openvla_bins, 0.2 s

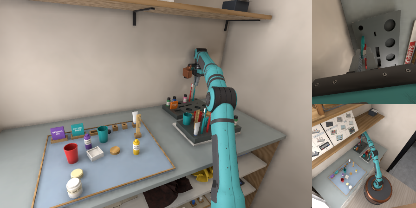R 311 -157 1285, -5 91 42, 49 38 -78, 13. Camera 557, 5 -91 -42

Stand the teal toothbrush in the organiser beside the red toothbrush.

128 131 129 128 128 128 22
